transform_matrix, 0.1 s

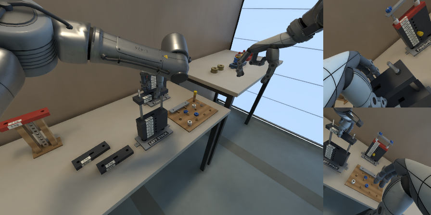R 535 -420 372, 0 0 -100, 91 42 0, 62, tips 12 12 134, 26 90 135, 7 90 136, -11 43 71. L 670 -76 264, -1 12 -99, -85 -52 -5, 42, tips 14 -22 134, 26 -80 135, 6 -81 136, -11 -47 60. Base. Head -11 36. Camera 142 -20 572, 79 -15 -59, -19 -98 0
right matrix: -0.419 0.908 0.000 0.535 0.908 0.419 0.000 -0.420 0.000 0.000 -1.000 0.372; gripper: 0.062; thumb: 0.012 0.012 0.134; index: 0.026 0.090 0.135; middle: 0.007 0.090 0.136; ring: -0.011 0.043 0.071
left matrix: 0.524 -0.852 -0.015 0.670 -0.845 -0.522 0.117 -0.076 -0.107 -0.049 -0.993 0.264; gripper: 0.042; thumb: 0.014 -0.022 0.134; index: 0.026 -0.080 0.135; middle: 0.006 -0.081 0.136; ring: -0.011 -0.047 0.060
base: 0.000 0.000 0.000
head: -0.191 0.625

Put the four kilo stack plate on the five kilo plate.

right matrix: -0.419 0.908 0.000 0.535 0.908 0.419 -0.001 -0.420 -0.001 -0.001 -1.000 0.372; gripper: 0.061; thumb: 0.012 0.011 0.134; middle: 0.007 0.089 0.136; ring: -0.011 0.044 0.071
left matrix: 0.524 -0.852 -0.015 0.669 -0.845 -0.522 0.116 -0.076 -0.107 -0.048 -0.993 0.221; gripper: 0.028; thumb: 0.016 -0.062 0.120; index: 0.023 -0.058 0.129; middle: 0.005 -0.058 0.128; ring: -0.011 -0.046 0.061
